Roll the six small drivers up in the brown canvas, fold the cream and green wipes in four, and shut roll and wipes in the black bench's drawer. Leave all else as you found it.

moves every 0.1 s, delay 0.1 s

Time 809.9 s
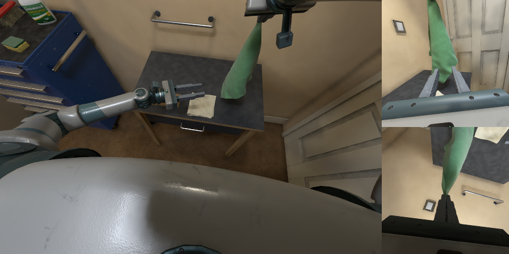C565 R554568373520564574402514515002e624527314 L513633357597507523523500403039e374615301

hold
hold
hold
hold
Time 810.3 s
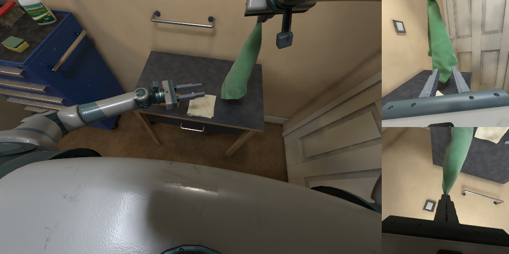C565 R554568373520564574402514515002e624527314 L513633357597507523523500403039e374615301

hold
hold
hold
hold
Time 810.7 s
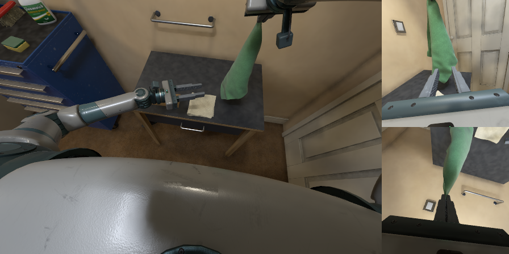C565 R554568373520564574402514515002e624527314 L513633357597507523523500403039e374615301

hold
R500499498501503502500e497497501
R499499499501506504500e494492502 L500499498501499500500
R498499499501509506500e491487503 L499499497501498500500
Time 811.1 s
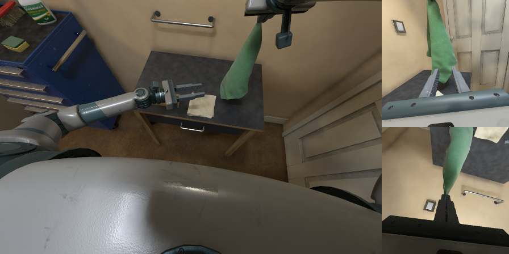C565 R554567373521563574402512518002e624526314 L513633357597507523523500403039e374616301

R497499499502511508500e489484503 L499499496501497500500
R497499499502513509500e487480503 L499499496500496499500
R497499499502514509500e487478502 L499499496500496499500
R497499499502514510500e486479502 L500499496500496500500
